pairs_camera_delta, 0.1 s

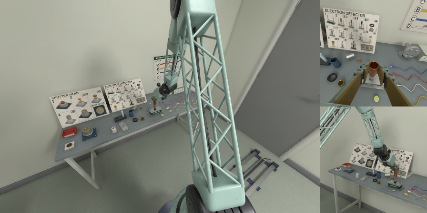R -50 -82 1072, -35 18 92, 87 -30 39, 33. Base. Camera 776, 0 -80 -61

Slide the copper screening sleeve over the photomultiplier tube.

position x=+0 y=+9 z=+7 grip=-32
